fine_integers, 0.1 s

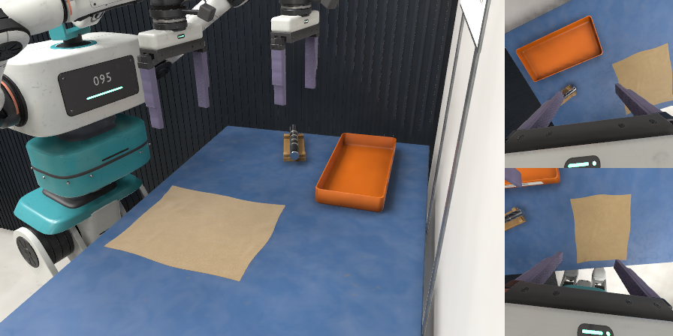R 373 16 233, 0 0 -100, 0 -100 0, 128. L 516 242 234, 0 0 -100, 0 -100 0, 128. Base. Camera 974 -571 515, -52 72 -45, 82 57 -5
37338,1615,23339,-31415,15,38,12800,51637,24188,23361,31405,10,-28,12800,0,0,0

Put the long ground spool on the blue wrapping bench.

37177,1607,23415,-31406,11,5,12800,51505,24223,23457,31413,5,-12,12800,2009,83,302
